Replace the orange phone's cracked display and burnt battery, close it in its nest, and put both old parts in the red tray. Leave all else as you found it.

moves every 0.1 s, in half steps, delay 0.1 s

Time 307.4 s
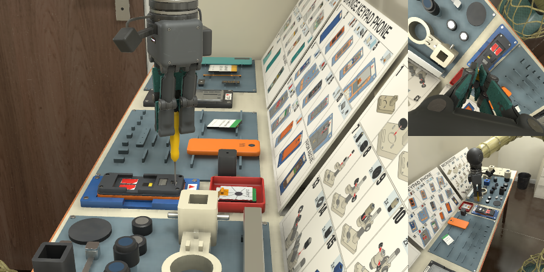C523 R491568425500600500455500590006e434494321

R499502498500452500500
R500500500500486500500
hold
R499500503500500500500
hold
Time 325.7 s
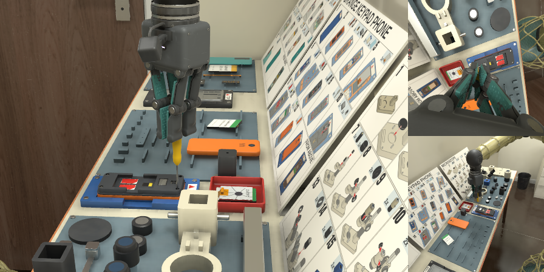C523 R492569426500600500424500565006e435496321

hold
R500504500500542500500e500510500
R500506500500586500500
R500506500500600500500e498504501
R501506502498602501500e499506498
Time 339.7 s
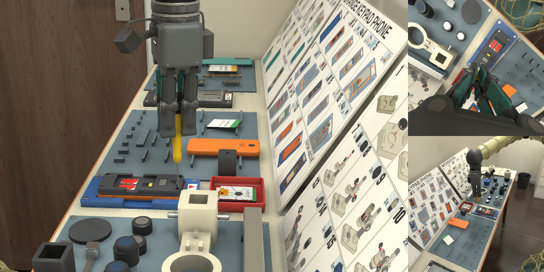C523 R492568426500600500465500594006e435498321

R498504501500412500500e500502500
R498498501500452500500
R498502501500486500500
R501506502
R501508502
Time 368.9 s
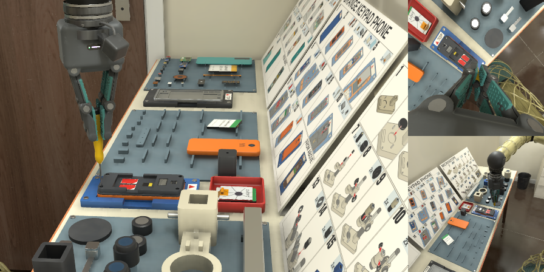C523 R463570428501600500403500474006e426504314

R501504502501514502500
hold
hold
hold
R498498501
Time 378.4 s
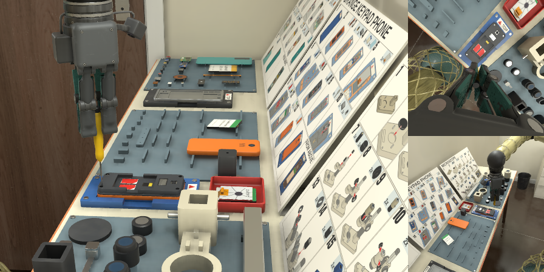C523 R463569428500600500549500413006e426500314

R498502501503400501500e501498502
R500502500502400499500e498504501
R500498500502402499500
R500498500502402499500e500502500
R501496502502400499500
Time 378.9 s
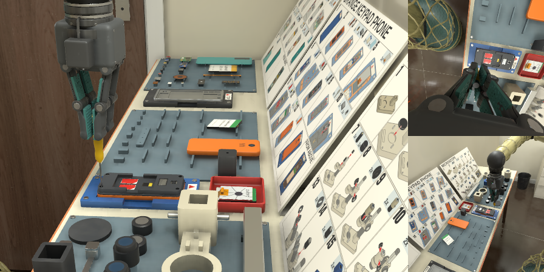C523 R463569428500600500599500490006e426500314

R499502503500400500500e502500499
R498502501500400500500
R500498500502400499500e497500499
R501498502502400499500
R498500501503400501500e500502500
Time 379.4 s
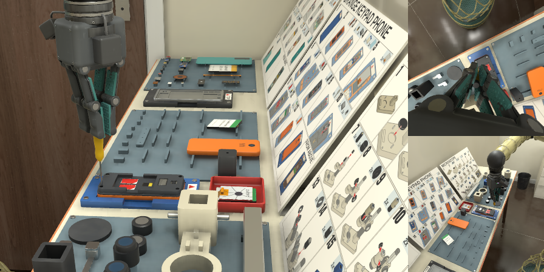C523 R464569428500600500566500575006e426499314

R499498503503400501500e500504500
R500502500502400499500
R500502500502400499500e501500502
R500496500502400499500e498500501
R498500501502400499500
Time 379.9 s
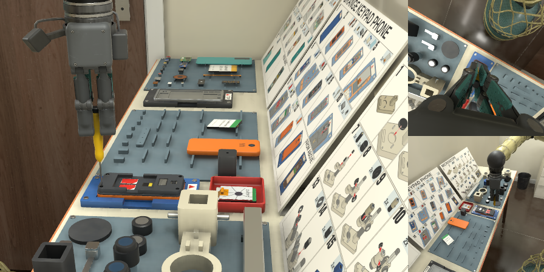C523 R463569428500600500476500597006e426499314

R498498501500400500500e502502499
R501496502500410500500
R501504502500448500500
R500506500500482500500
R500504500
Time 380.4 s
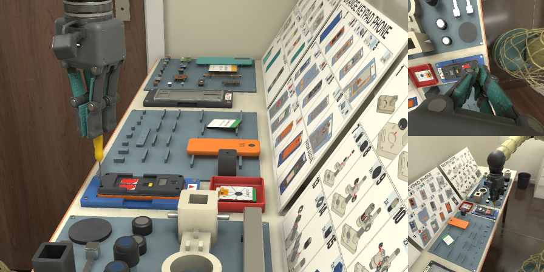C523 R463569428500600500414500551006e426499314

R498506501
hold
hold
R500504500501508502500
R500504500501542502500
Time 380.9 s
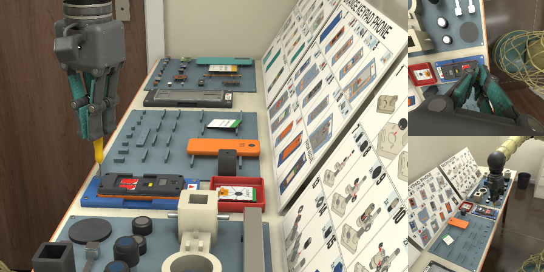C523 R463570428500600499413501549006e426499314

R499504503500580500500e500504500
R499506503497598499500e503510501
R499506503500602500500
R500500500502462499500e498496501
hold
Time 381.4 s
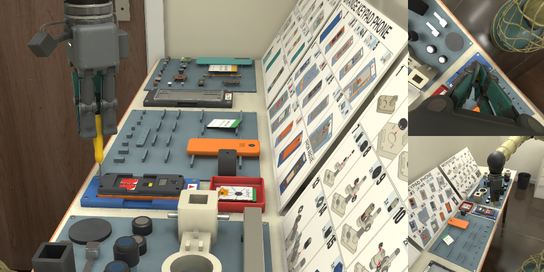C523 R463570428500600500464500593006e426499314

R500500500500442500500
hold
hold
R501502502500544500500
R501504502500588500500e501504502
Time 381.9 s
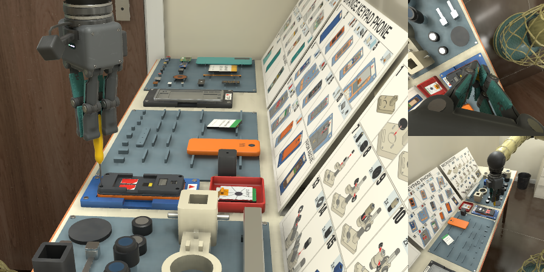C523 R463570428500600500433500575006e426498314

R501506502500600500500e497512499
R501506502500600500500
R499504503500600500500e499510498
R499506503500602500500
R500506500500600500500e496508500
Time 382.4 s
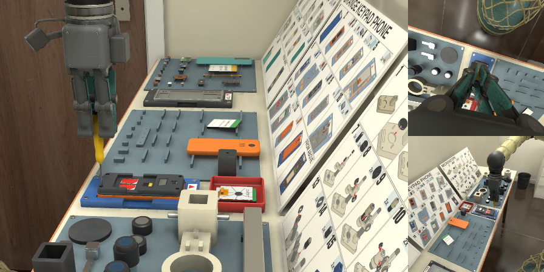C523 R464570428500600500516500599006e426499314

R500506500498600501500
R500506500498590501500e499510498
R498506501498562501500
R498506501500542500500
R498506501500534500500
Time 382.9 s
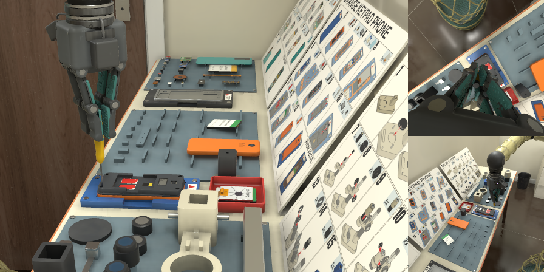C523 R464570428500600500583500555006e426500314

R500506500500534500500e501504502
R501506502500534500500
R501506502501536502500
R498506501498556501500e500510500
R498506501498582501500
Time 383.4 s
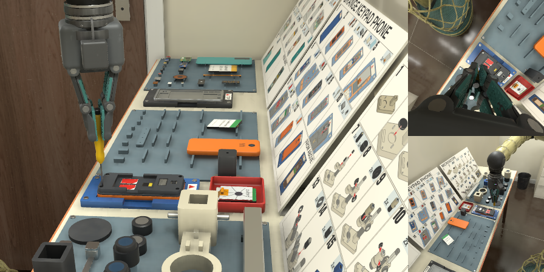C523 R464570428500600500597500525006e426500314

R498506501500578500500e498510496
R501500502500468500500
R501500502
hold
hold
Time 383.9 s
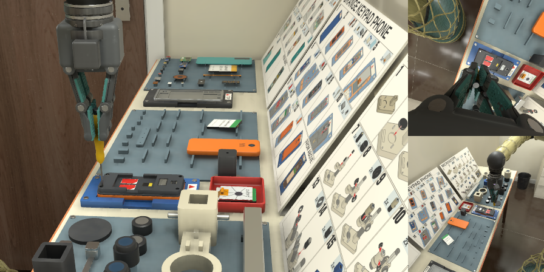C523 R464570428500600500600500507006e427499314

hold
R499502498500544500500
R497504499500586500500
R498506501500600500500e497512497
R498506501498602501500
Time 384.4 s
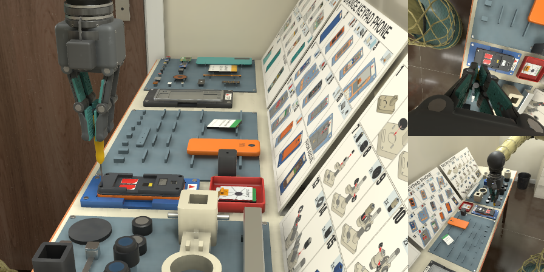C523 R464570428501600500597499477006e426498314

R500506500499604503500e502512499
R501506502498604501500
R498506501498584501500e502510499
R498506501500542500500
R500506500500512500500
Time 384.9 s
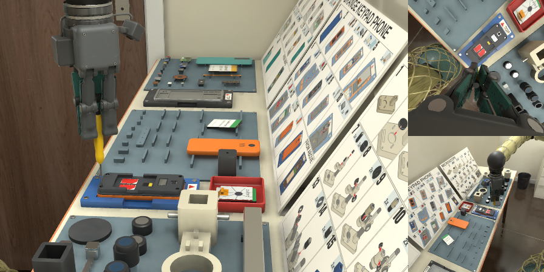C523 R464570428500600500541500409006e426501314

hold
hold
hold
hold
R500498500
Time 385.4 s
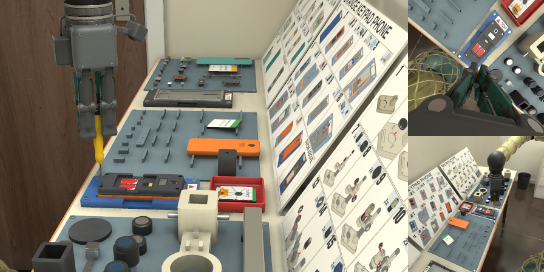C523 R464570428500600500536500407006e426501314

R501492502
R500488504
R498490505500492500500
R500496504500456500500e502498499
R502498504503418501500
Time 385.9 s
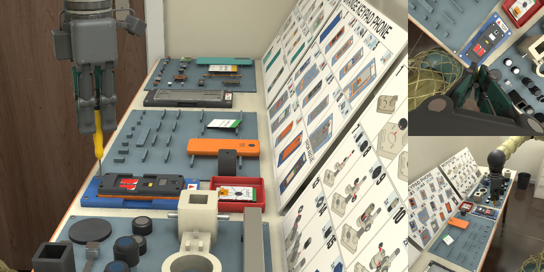C523 R463568428501600500543500410006e426500314

R500498504503402501500e503500501
R499496507502398499500
R500498509502398499500e508496507
R500498509502398499500e507502506
R500496509502398499500
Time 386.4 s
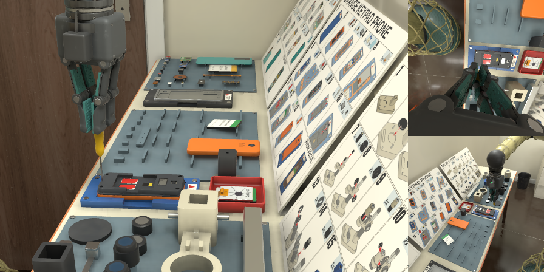C523 R463568430500600500598500481006e427499315

R501498511502396499500e509492509
R500500513502396499500e511500510
R500498513502398499500e509500509
R501498511502398499500e510496508
R498502510501396502500e511500510
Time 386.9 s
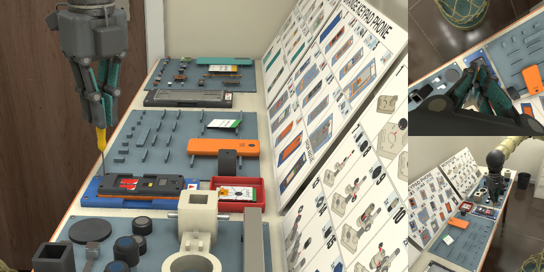C523 R463568433500600501570499571006e430498317

R501498511502398499500e510494511
R499504512502398499500e510502508
R500498509503398501500e509500509
R500500509503398501500e510496508
R497504508502398499500e506500508
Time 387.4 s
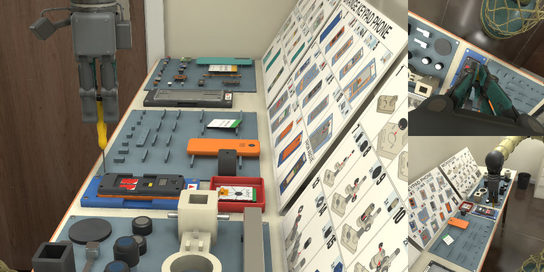C523 R463568435499600500479499598006e433497319

R501502506502396499500e507496506
R498504505500396500500
R502500504502410499500e503492501
R499504503502450499500
R500498500
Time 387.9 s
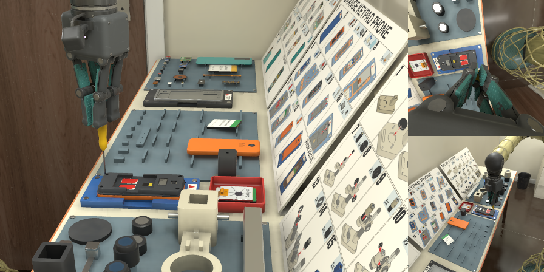C523 R463569437500600500411500545006e434496321

R500498500500498500500
hold
hold
hold
hold
hold
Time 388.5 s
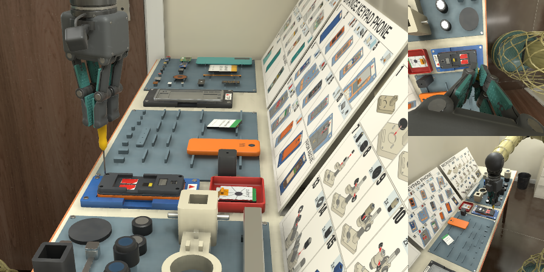C523 R463568436500600500410500543006e434496320

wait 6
R502498504
R503498507
R502500510
R501502506
R501504502
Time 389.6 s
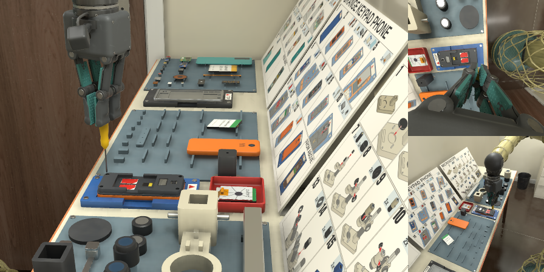C523 R464568438500600500410500543006e435496321

R500506500
R500506500
R501506502e502512504
R501504502e502512504
Re499502498
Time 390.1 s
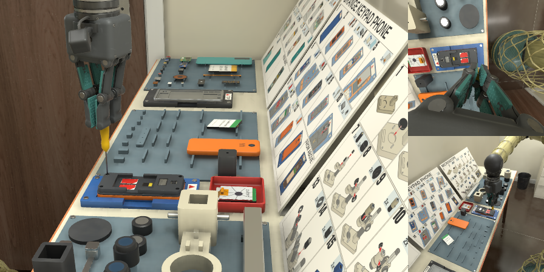C523 R464569438500600499410500543006e436497322

hold
hold
hold
R500504500500542500500e498506501
R500504500498584501500e499506498
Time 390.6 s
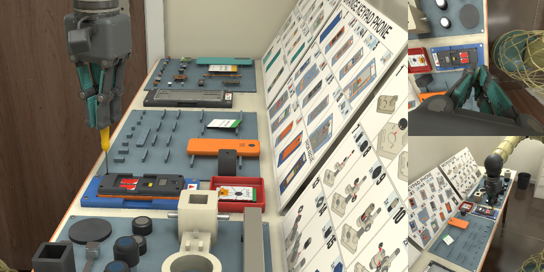C523 R464569438500600500412500547006e436497322

R498504501498598501500e500508500
R499506503497600499500e502504499
R499504503497600499500e499508498
R500504500500600500500
R500504500500602500500e496510495
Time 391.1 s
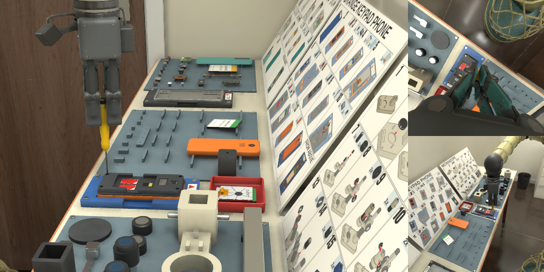C523 R464569438500600499485501599006e436498322

R500504500500602500500
R501504502498600501500e501510502
R501504502498600501500
R500504500497600499500e500510500
R500504500499600498500
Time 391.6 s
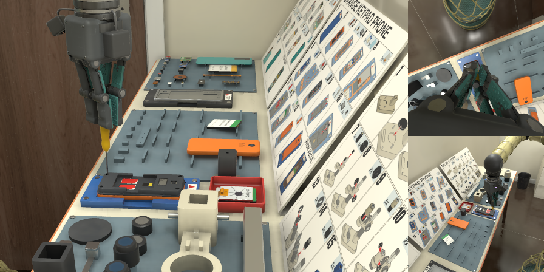C523 R464569438500600500573500569006e435499322

R500504500499600498500e498510496
R501504502498600501500
R501504502498600501500
R500504500500600500500e499510498
R500504500499600498500e497518497
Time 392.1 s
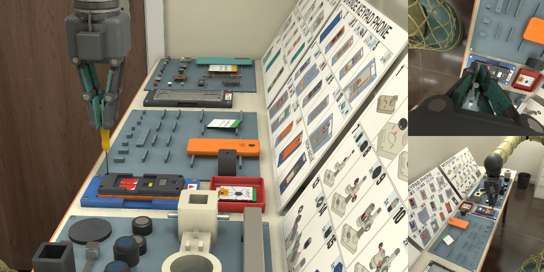C523 R464569438500600500598500480006e435500321

R500504500499600498500
R500504500498600501500
R501504502498600501500
R501504502497600499500
R500504500497600499500
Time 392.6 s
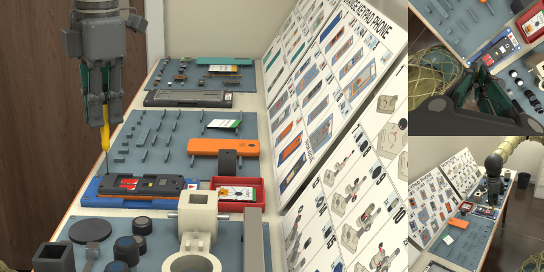C523 R464569438500600500540500409006e435500321

R500504500500600500500
R500504500500600500500
R500504500497600499500
R500504500497600499500
R500504500497600499500
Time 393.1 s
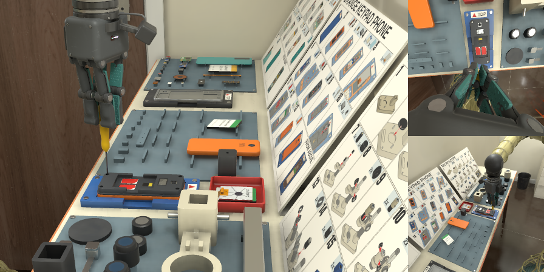C523 R464570438500600500449500414006e436496322

R500504500498600501500
R500504500498602501500
R500504500497592499500
R500504500499554498500
hold
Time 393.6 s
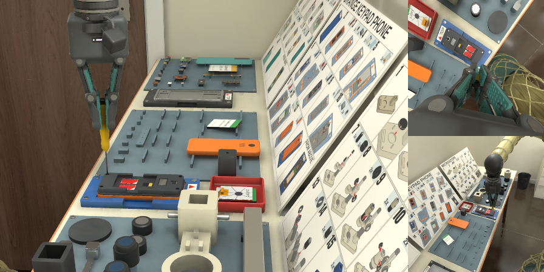C523 R464570438500600500401500485006e436492322

R500504500500502500500
hold
hold
R500498500
R500494500500490500500
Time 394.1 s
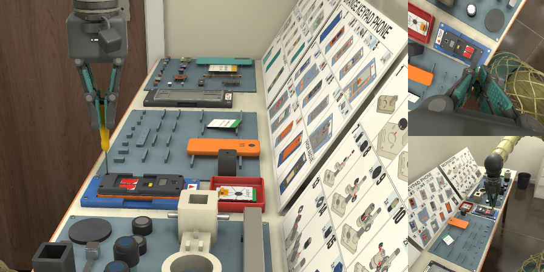C523 R464570438500600500401500488006e436492323

R500494500500452500500e499496498
R500496500502416499500
R500498500502402499500e498498501
R500498500500402500500
R500500500500402500500e501500502
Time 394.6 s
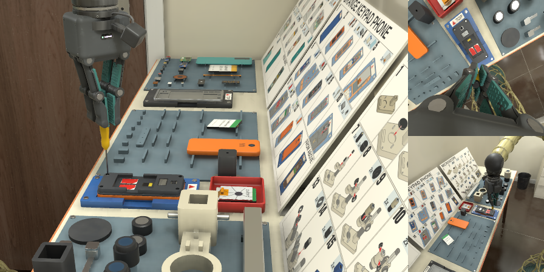C523 R464569438500600500427500432006e436491322

R501498502501400502500
R500500500503400501500e498502501
R500500500502400499500e498506496
R498500501502400499500
R501500502502400499500e501496502
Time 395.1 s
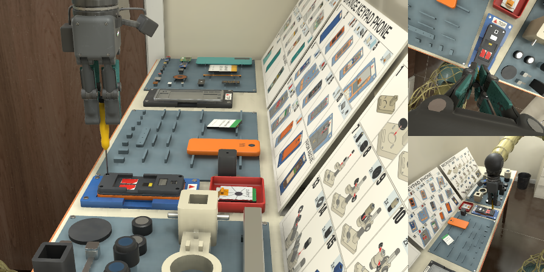C523 R464569438500600500513500401006e436491322

R501500502500400500500
R501498502500400500500e501500497
R501498502503400501500
R498502501503400501500e497500499
R498500501502400499500e498502501
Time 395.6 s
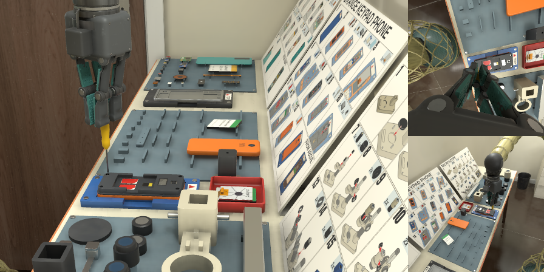C523 R464569438500600500588500453006e436490322

R500498500502400499500
R501498502502400499500e501498502
R499500503502400499500
R498500501502400499500e499502498
R500500500500400500500
